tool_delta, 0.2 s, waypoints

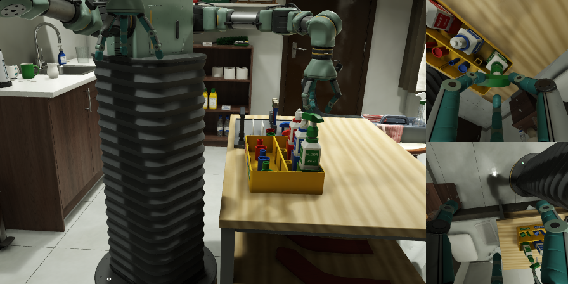R -211 87 963, 0 100 0, 66 0 75, 142, tips 0 -82 147, 71 41 147, -71 41 147. L 324 261 1139, 0 100 0, 92 0 -40, 48, tips 0 32 146, 27 -16 147, -28 -16 147. Base. Camera 525, 0 31 95, 100 -1 0

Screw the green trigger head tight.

R500500500 L500499505500500505499t500500500i501501500m499500500 B500500500
